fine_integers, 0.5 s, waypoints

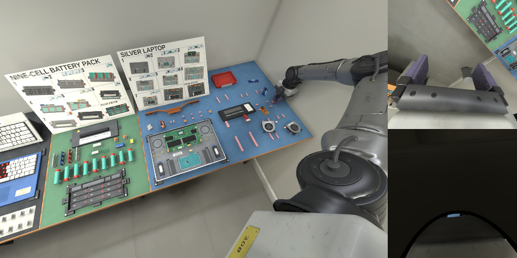R 215 -789 28, 0 0 -100, -91 41 0, 23. L 511 403 417, 0 0 -100, 0 -100 0, 94. Base. Head -48 62. Camera 203 -48 695, 31 -35 -88, -74 -67 0
21495,-78932,2799,17104,-26322,3,2346,51115,40311,41684,31410,7,5,9400,0,0,0,-8375,10812

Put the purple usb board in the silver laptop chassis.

21489,-78906,1688,17110,-26318,76,2346,51106,40297,41672,31405,10,3,9400,-5,-2,-1,-8365,10810
